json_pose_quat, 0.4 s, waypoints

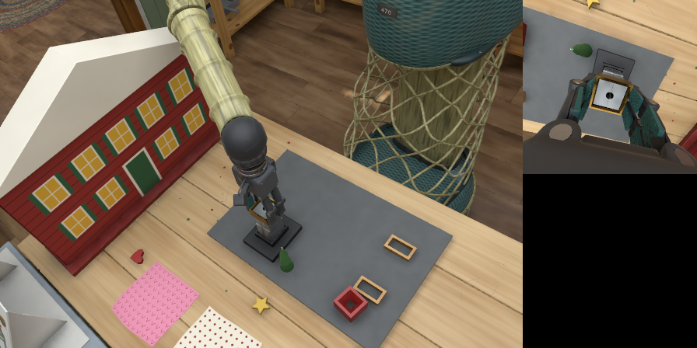R 786 115 141, 0 1 -100, 11 -99 -1, 53. Base. Camera 1079 629 992, -32 -54 -78, -72 67 -17
{"arm": {"position": [0.786, 0.115, 0.141], "rotation": [0.006, -0.998, -0.057, 0.000], "gripper": 0.053}, "base": [0.000, 0.000, 0.000]}

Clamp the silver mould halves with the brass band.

{"arm": {"position": [0.786, 0.114, 0.132], "rotation": [0.002, -0.998, -0.058, 0.001], "gripper": 0.043}}
